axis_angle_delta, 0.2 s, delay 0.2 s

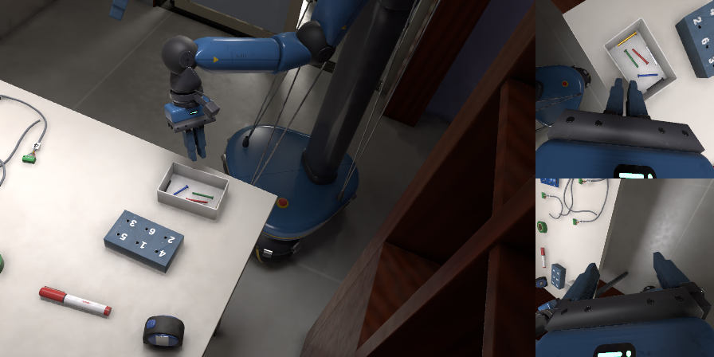R 612 -20 201, 41 28 -87, -10 -93 -35, 94. L 486 364 85, -12 39 -92, 97 23 -3, 12. Camera 655 1027 884, -30 -55 -78, -95 28 17

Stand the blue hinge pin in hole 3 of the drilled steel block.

right position: 0.0 0.0 0.0
left position: 0.5 0.0 -0.4; rotation: 0.49 -0.44 0.75 2.9
